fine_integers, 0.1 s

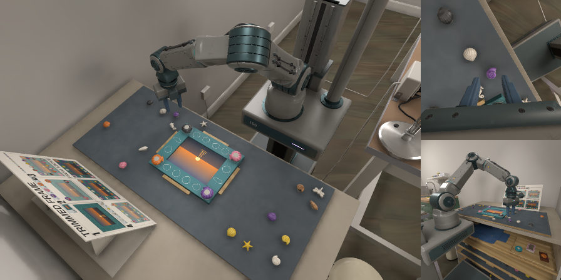R 331 -343 73, 1 0 -100, -88 48 0, 39. Base. Camera 817 228 864, -45 -37 -82, -59 81 -4
33096,-34296,7345,-15996,26956,21,3900,0,0,0

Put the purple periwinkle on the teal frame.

33099,-34296,7037,-14320,27881,15,3900,1,2,-2
